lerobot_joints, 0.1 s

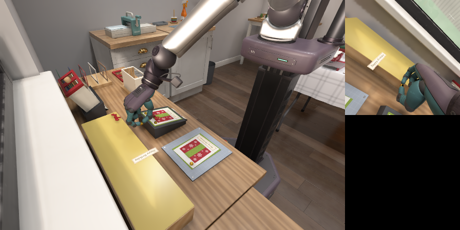R joints -13 66 -38 89 -68 -31 85, 656 -94 96, 1 0 -100, 100 -2 1, 2, tips 18 33 107, 19 56 108, 6 44 65, -10 43 57, -21 41 52. Torso joints 773. Base. Camera 855 337 486, -49 -63 -60, -79 62 0
{"j1.pos": -13.2, "j2.pos": 65.8, "j3.pos": -37.8, "j4.pos": 88.6, "j5.pos": -67.7, "j6.pos": -30.8, "j7.pos": 84.6, "grip.pos": 2, "thumb_x.pos": 18.0, "thumb_y.pos": 33.4, "thumb_z.pos": 106.7, "index_x.pos": 18.9, "index_y.pos": 56.0, "index_z.pos": 108.0, "middle_x.pos": 6.3, "middle_y.pos": 44.1, "middle_z.pos": 64.7, "ring_x.pos": -10.4, "ring_y.pos": 42.6, "ring_z.pos": 57.1, "little_x.pos": -21.4, "little_y.pos": 41.1, "little_z.pos": 52.1, "t1.pos": 773.3, "forward.pos": 0.0, "left.pos": 0.0, "turn_left.pos": 0.0}

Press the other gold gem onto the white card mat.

{"j1.pos": -21.9, "j2.pos": 63.7, "j3.pos": -38.8, "j4.pos": 98.1, "j5.pos": -57.0, "j6.pos": -30.1, "j7.pos": 77.7, "grip.pos": 0, "thumb_x.pos": 18.4, "thumb_y.pos": 35.0, "thumb_z.pos": 104.4, "index_x.pos": 19.6, "index_y.pos": 52.3, "index_z.pos": 105.5, "middle_x.pos": 6.2, "middle_y.pos": 44.3, "middle_z.pos": 65.4, "ring_x.pos": -10.7, "ring_y.pos": 42.9, "ring_z.pos": 56.9, "little_x.pos": -20.9, "little_y.pos": 41.0, "little_z.pos": 52.1, "t1.pos": 772.6, "forward.pos": 0.0, "left.pos": 0.1, "turn_left.pos": 0.0}
